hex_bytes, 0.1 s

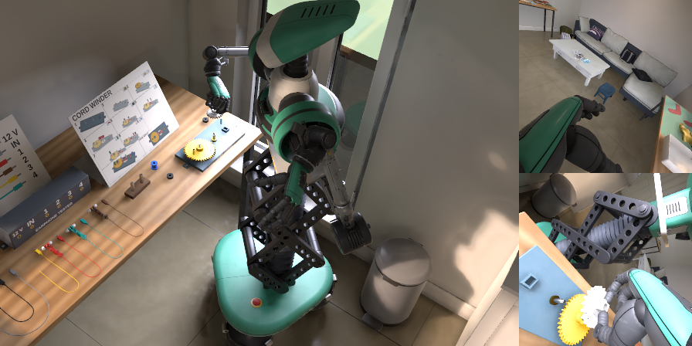R -66 1452 1711, -34 88 -33, 77 6 -63, 6, tips 19 31 107, 19 60 108, 7 45 62, -10 43 56, -22 42 51. L 77 1043 904, -84 53 -14, -25 -15 96, 96, tips 15 12 123, 21 -106 124, 4 -106 125, -13 -107 122, -28 -104 102. Base. Camera 1613, 6 72 69, 100 -8 0

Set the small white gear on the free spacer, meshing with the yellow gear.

8628188B77FE8037E7FFF800800800800800800800800800800800800800800800800800800800800800000800800800800800800800800800800800800800800800800800800
